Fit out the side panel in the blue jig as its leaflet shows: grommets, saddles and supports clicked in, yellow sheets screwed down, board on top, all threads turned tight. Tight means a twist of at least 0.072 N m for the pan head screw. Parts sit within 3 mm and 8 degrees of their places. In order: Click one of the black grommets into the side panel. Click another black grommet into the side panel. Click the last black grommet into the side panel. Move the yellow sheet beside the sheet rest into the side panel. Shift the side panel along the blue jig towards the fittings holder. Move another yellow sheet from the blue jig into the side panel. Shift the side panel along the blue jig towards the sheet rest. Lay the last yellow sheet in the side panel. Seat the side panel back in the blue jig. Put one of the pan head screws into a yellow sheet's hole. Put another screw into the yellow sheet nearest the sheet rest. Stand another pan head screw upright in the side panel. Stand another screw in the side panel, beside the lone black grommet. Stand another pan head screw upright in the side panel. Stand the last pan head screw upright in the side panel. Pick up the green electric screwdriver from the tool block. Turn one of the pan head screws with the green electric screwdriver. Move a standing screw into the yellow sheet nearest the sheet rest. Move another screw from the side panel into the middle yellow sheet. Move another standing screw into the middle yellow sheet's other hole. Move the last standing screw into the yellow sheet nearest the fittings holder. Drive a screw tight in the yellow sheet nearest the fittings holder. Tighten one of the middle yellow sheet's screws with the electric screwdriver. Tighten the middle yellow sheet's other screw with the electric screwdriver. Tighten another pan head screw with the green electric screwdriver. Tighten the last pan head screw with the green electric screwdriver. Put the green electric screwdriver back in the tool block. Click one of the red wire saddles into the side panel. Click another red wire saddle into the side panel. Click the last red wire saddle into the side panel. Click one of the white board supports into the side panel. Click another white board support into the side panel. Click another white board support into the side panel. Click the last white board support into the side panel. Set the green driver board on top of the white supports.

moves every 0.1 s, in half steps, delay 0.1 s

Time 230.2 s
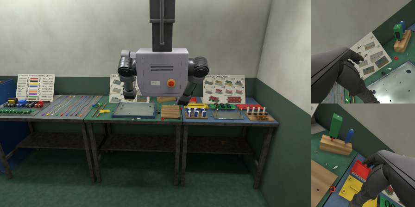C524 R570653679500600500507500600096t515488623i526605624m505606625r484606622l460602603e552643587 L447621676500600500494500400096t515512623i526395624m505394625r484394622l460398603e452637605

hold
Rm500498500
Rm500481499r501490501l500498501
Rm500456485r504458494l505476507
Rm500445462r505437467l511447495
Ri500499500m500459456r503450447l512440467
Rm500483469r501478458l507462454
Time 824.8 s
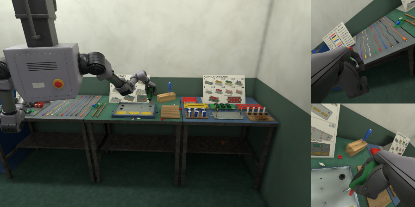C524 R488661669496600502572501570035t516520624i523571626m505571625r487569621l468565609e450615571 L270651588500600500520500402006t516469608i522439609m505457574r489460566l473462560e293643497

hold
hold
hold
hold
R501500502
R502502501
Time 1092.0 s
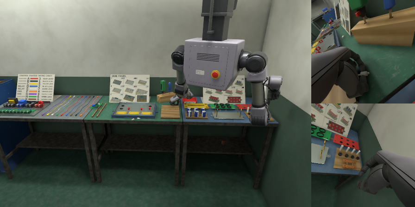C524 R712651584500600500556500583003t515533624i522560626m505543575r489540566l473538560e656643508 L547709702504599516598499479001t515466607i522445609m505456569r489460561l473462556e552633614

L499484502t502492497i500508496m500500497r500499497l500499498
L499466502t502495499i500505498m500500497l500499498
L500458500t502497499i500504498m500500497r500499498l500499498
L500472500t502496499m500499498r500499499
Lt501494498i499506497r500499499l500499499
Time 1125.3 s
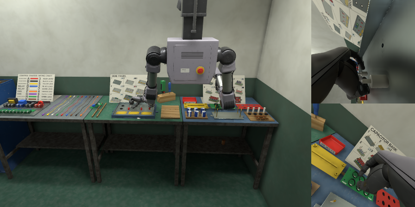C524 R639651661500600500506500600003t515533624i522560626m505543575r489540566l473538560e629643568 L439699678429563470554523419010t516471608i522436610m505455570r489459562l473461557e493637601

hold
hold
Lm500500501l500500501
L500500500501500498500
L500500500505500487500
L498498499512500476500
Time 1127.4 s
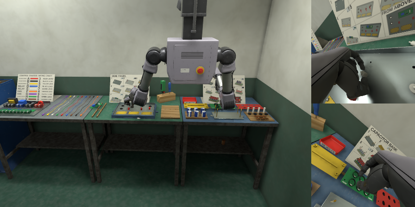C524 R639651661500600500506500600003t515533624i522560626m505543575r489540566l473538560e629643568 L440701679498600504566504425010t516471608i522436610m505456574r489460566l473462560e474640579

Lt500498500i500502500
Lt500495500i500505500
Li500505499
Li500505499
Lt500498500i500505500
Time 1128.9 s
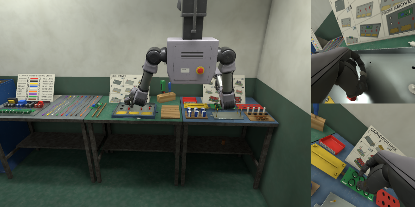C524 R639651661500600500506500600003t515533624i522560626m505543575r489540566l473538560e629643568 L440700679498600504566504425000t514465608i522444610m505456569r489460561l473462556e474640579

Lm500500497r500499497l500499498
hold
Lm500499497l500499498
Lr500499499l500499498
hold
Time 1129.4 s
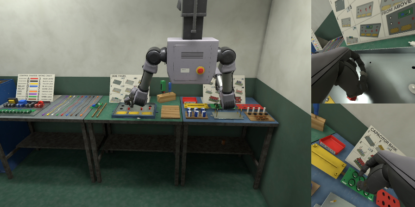C524 R639651661500600500506500600003t515533624i522560626m505543575r489540566l473538560e629643568 L440701679498600504566504425000t515465608i522444610m505456564r488459557l473461552e474640579

L502502501
hold
hold
L501506498i499510494r500499500l500499500
L501510496
L503514495t503491496
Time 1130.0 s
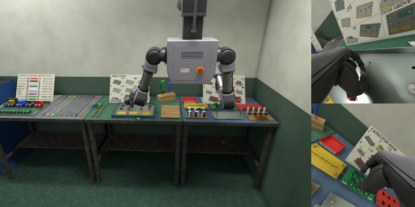C524 R639651661500600500506500600003t515533624i522560626m505543575r489540566l473538560e629643568 L440701679498600504566504425001t515465608i522444609m505455563r488458556l472460551e474640579

L503520495499500498500t503488495i499512493
L504522493t503486494i499514492
L504522491t504484493i499515490
Lt504482492i499517489
Lt505483492i499517488
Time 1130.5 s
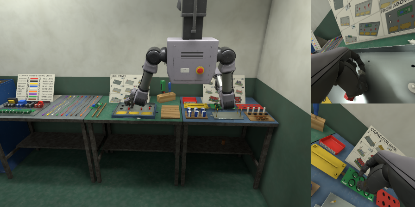C524 R639651661500600500506500600003t515533624i522560626m505543575r489540566l473538560e629643568 L440703679498600504566504425000t514464606i522445608m505455563r488457556l472460551e474640580

hold
hold
L502510492t502491497i499510495
L502506494t500500501i500501500
L501504496t500501500i500501500
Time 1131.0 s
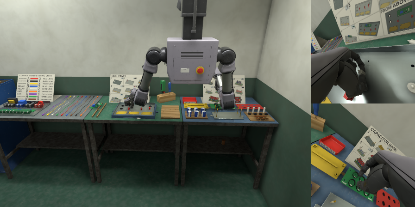C524 R639651661500600500506500600003t515533624i522560626m505543575r489540566l473538560e629643568 L440703679499600504566504425000t514463606i522445608m505455563r488457556l472460551e474640580

L501500496i500500499
L501498498t501501499i500500499
L500492500i500500499
L499482502t500504501i500497500
L498472499t500504501i500497500
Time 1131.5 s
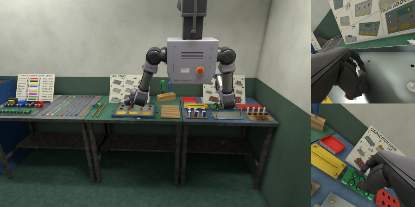C524 R639651661500600500506500600003t515533624i522560626m505543575r489540566l473538560e629643568 L440702679499600503566503425002t514466606i522442608m505455563r488457556l472460551e474640580

L498462499t500503500
L500460500t501501500i500497500m500501505r500502504l500502503
L499474502t501501501i500497501m500501506r500503506l501502505
Lm500500506r500503507l501502506
Lt501501501m500500506r500501505l500501505
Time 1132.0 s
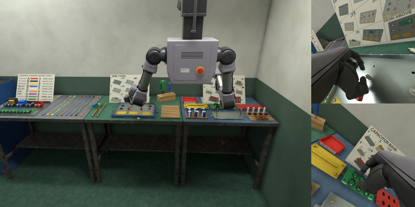C524 R639651661500600500506500600003t515533624i522560626m505543575r489540566l473538560e629643568 L440693679498600504566504425007t515470607i522438608m505456567r488459560l473461554e471639578

Lm500500505r500500504
L500502500m500500504l500500502
L500516500t500500501m500500502
L500528500
L502534501
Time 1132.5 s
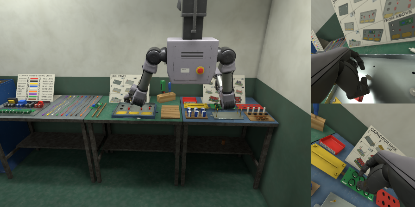C524 R639651661500600500506500600003t515533624i522560626m505543575r489540566l473538560e629643568 L440695679499600503566503425009t515471608i522437609m505456574r489460566l473462559e472639578

L500532500
L501520498
hold
hold
Lt500498500i500501501
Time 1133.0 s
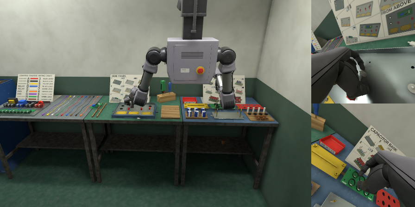C524 R639651661500600500506500600003t515533624i522560626m505543575r489540566l473538560e629643568 L440701679499600503566503425009t515471609i522437609m505456574r489460566l473462559e473640579

Lt500495500i499504501
Li499505500
Lt500496500i499506500
Li499506500
Lt500502500i500501500
Lt501494496i499507495m500500499r500500499l500500499
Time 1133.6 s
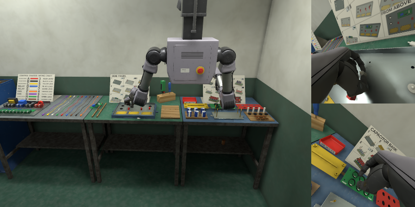C524 R639651661500600500506500600003t515533624i522560626m505543575r489540566l473538560e629643568 L440701679499600503566504425001t515466609i522443610m505456574r489460566l473462559e473640579

Lt503484491i499515489m500500497r500500497l500500497
Lt504478487i499520485
Lt504480488m500500497r500500497
L500500500t503482491i499518488m500500497r500500497l500500498
Lt502487494i499514491m500500497l500500498
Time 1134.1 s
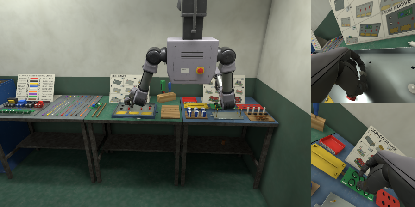C524 R639651661500600500506500600003t515533624i522560626m505543575r489540566l473538560e629643568 L440701679499600503566504425000t515465607i522444609m505456571r489460563l473462557e473640580

Lt502491496i499511494m500500497r500500497l500500498
Lm500500497l500499498
Lm500500497r500499497l500499498
hold
L501506498i499511493m500500497r500499498l500499498
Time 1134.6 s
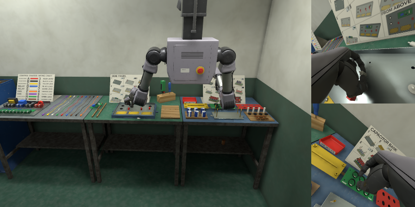C524 R639651661500600500506500600003t515533624i522560626m505543575r489540566l473538560e629643568 L440701679499600503566504425000t515465608i522444610m505456566r489460558l473461553e473640580

L501510496
L501514496t502489495i499512492m500499498r500499499
L502518494t503487494i499514491l500499499
L504522493t504484493i499515491r500499499
L504526491t504481492i499517490
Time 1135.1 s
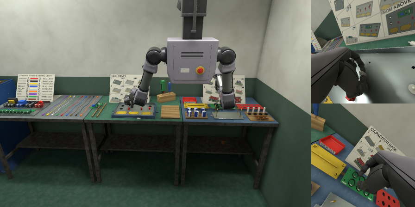C524 R639651661500600500506500600003t515533624i522560626m505543575r489540566l473538560e629643568 L440701679498600504566504425001t515466607i522444608m505455563r488458556l472460551e474640580

Lt504479490i498519488
Lt504477488i498520486
hold
hold
L503518490t502488495i499511494
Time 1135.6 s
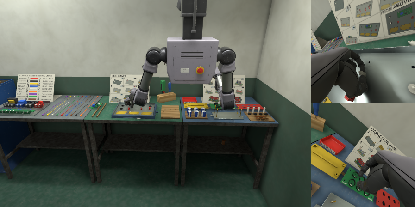C524 R639651661500600500506500600003t515533624i522560626m505543575r489540566l473538560e629643568 L440702679498600505566505425001t514466607i522444608m505455563r488457556l472460551e474640579

L502514492t501500500i500501500
L502510492t501501500i500499500
L502506494
L501500498t500502500i500499500
L500494500t500502500
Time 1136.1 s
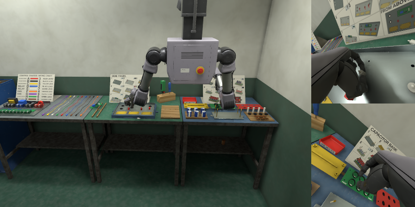C524 R639651661500600500506500600003t515533624i522560626m505543575r489540566l473538560e629643568 L440702679498600504566504425002t514466607i522442609m505455563r488457556l472460551e474640580

L500484500t499504500i500497500
L500472500t500502500
L500462500
L500460500t501500501i500497500m500501504r500501504l500501503
L500474500t501501501m500502507r500503506l501502505
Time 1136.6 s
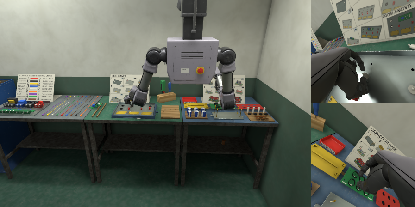C524 R639651661500600500506500600003t515533624i522560626m505543575r489540566l473538560e629643568 L440697679498600504566504425007t514469607i522439609m505455563r488457556l472460551e472640578

Lt501501501i500498501m500502507r500502508l501502506
Lm500500506l500501505
L499500502m500499505r500500504l500501503
L502496501l500500502
L513472497499506502500
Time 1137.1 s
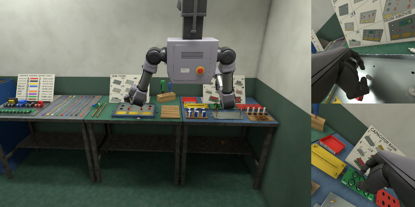C524 R639651661500600500506500600003t515533624i522560626m505543575r489540566l473538560e629643568 L440693679499600503566503425008t515471608i522437610m505457572r489460564l473462558e471639578

L531450494499516502500r500500501l500500501
L550438490498526499500
L565438488496534499500
L571438488498536499500
L574438486498538499500
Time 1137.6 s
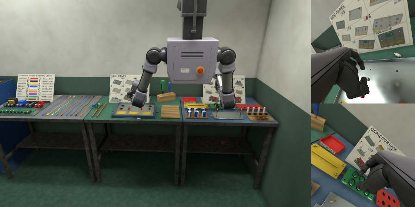C524 R639651661500600500506500600003t515533624i522560626m505543575r489540566l473538560e629643568 L451680677498600503551503414009t515471608i522437610m505456574r489460566l473462559e471640573

L574438486496538499500
L576436487496538499500
L576436487497538497500
L573438488497538497500
L575436489498540499500
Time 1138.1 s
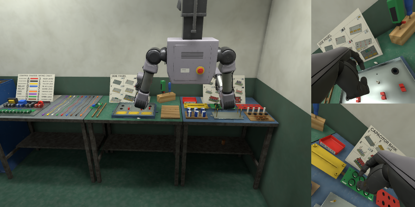C524 R639651661500600500506500600003t515533624i522560626m505543575r489540566l473538560e629643568 L471663673499600501519502402009t515471608i522437610m505456574r489460566l473462560e476642572

L571440488498536499500
L541464492496522499500
L513488499
L500498500
hold
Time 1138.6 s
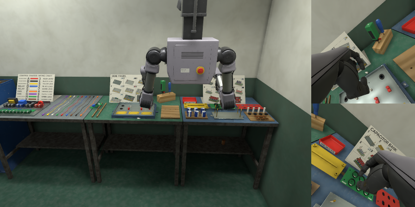C524 R639651661500600500506500600003t515533624i522560626m505543575r489540566l473538560e629643568 L485651671499600500494500400009t515471608i522437610m505456574r489460566l473462560e484643577

hold
Rt500495501i501507501
Rt499482503i502521503
Rt499467501i503535501
Rt500462498i503536498
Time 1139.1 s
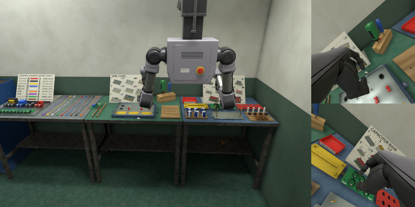C524 R639651661500600500506500600014t515527626i522568627m505543575r489540566l473538560e629643568 L485651670499600500494500400009t515471608i522437610m505456574r489460566l473462560e484643577

Rt501472496i503524496
hold
hold
hold
hold
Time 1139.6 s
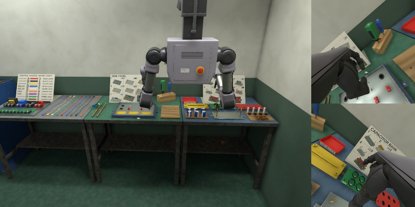C524 R639651661500600500506500600071t515488623i526605625m505543575r489540566l473538560e629643568 L485651670499600500494500400009t515471608i522437610m505456574r489460566l473462560e484643577

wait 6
B500502499
B499507498
B498513498
B497519497
B497524495
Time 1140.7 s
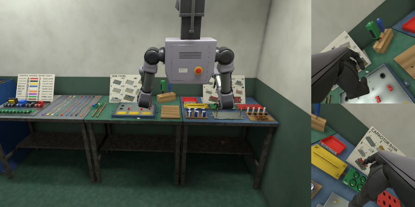C524 R636651660500600500507500600071t515488623i526605625m505543575r489540566l473538560e626643567 L481651671499600500494500400009t515471608i522437610m505456574r489460566l473462560e481643577

B497530494
B496535493
B495541492
B494545492
B494549491
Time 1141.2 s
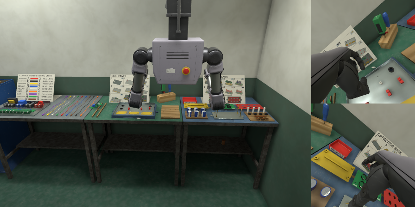C524 R620651657500600500510500600071t515488623i526605625m505543575r489540566l473538560e609643565 L466651671499600500491500400009t515471608i522437610m505456574r489460566l473462560e464643578

B494553490
B493557489
B493560488
B493563488
B492567487
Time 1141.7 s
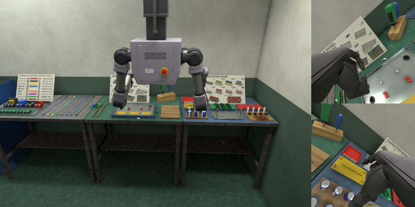C524 R593651653500600500514500599071t515488623i526605625m505543575r489540566l473538560e579643561 L440651673499600500487500401009t515471608i522437610m505456574r489460566l473462560e435643580

B492568487
B492569487
B492571487
B492571487
B492572486
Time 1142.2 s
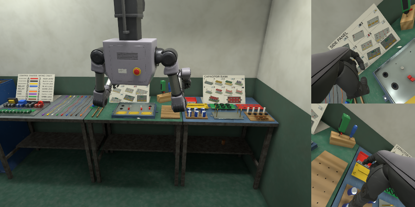C524 R562651650500600500518500598071t515488623i526605625m505543575r489540566l473538560e542643558 L410651677499600500482500402009t515471608i522437610m505456574r489460566l473462560e399643584

L500500500 B492572486
B491572486
B492570486
B492568487
B492567487
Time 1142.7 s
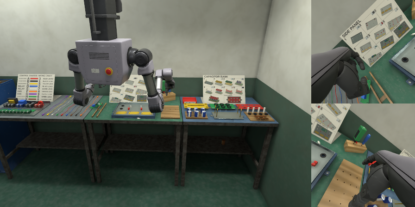C524 R528651647500600500523500597071t515488623i526605625m505543575r489540566l473538560e502643557 L377651683499600500477499403009t515471608i522437610m505456574r489460566l473462560e361643591

B492564488
B493560489
B494558489
B494555489
B494550490
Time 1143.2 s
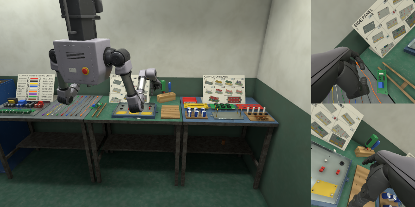C524 R495651647500600500528500596071t515488623i526605625m505543575r489540566l473538560e467643558 L346651690499600500472500404009t515471608i522437610m505456574r489460566l473462560e328643598

B494544492
B495539493
B496535493
B496531494
B497525495
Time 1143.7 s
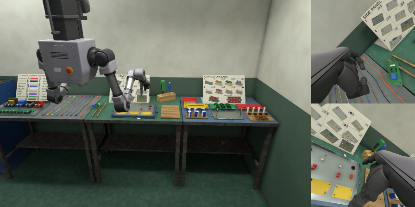C524 R475651648500600500531500595071t515488623i526605625m505543575r489540566l473538560e443643560 L327651695499600500469500405009t515471608i522437610m505456574r489460566l473462560e305643604

B498519496
B498513498
B499508499
hold
hold
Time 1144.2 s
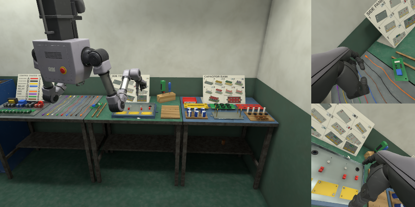C524 R467651648500600500532500595071t515488623i526605625m505543575r489540566l473538560e433643561 L321651697499600500468500405009t515471608i522437610m505456574r489460566l473462560e296643607

hold
hold
hold
hold
hold
hold
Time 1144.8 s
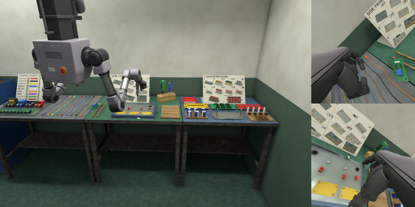C524 R468651648500600500532500595071t515488623i526605625m505543575r489540566l473538560e434643561 L321651697499600500468500405009t515471608i522437610m505456574r489460566l473462560e296643607

hold
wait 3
R499518489505514503500t500506502i500497501
R499536481510530509500t500510501i500493501
R496544474510536509500t500512501i499490501
R498544477510536509500t500512498i499490500
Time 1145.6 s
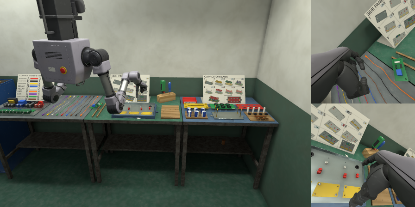C524 R467656646496600504545498589060t515496625i525599626m505543575r489540566l473538560e431644556 L321651697499600500468500405009t515471608i522437610m505456574r489460566l473462560e296643607

R497544479512534509500t500510493i499491497
R498544477512534509500t500510489i499490492
R496544474512534509500t500510486i499490488
R496542476512534509500t500510490i500491487
R498544477510536509500t500510495i500491492
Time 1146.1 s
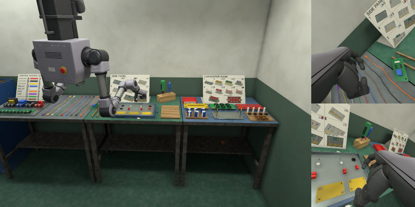C524 R467667640491598516570495571036t516512614i524583618m505543575r489540566l473538560e421644544 L321651697499600500468500405009t515471608i522437610m505456574r489460566l473462560e296643607

R497542479510534509500t500504498i500496496
R495542478512534509500t500504500i500496499
R496542476511534507500t500502500i500496500
R496544476510534509500t500503499i500497499m500500499r500500499l500500499
R495544478510534509500t500499500i500499500l500500499
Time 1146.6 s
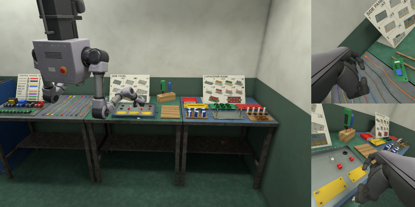C524 R465680634490595531591496541021t516522609i523572610m505543575r489540566l473538560e411643537 L321651697499600500468500405009t515471608i522437610m505456574r489460566l473462560e296643607

R495544478510536509500t500500499i500498500
R495542478512534509500t500504499i499494498m500500498r500500498l500500499
R496544476512534509500t500501500i500499500m500500501r500500501l500500501
R497544479510532509500t500499501m500500501r500500501l500500501
R496548482509526506500
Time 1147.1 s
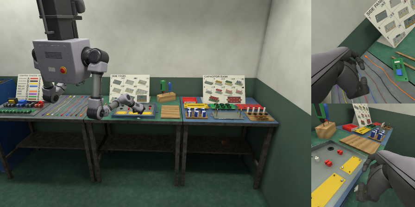C524 R464691628494590544600502509017t516524608i523569609m505543574r489540565l473538559e405642533 L321651697499600500468500405009t515471608i522437610m505456574r489460566l473462560e296643607

R497544489505516503500
R499528496501508502500
hold
hold
R501500498
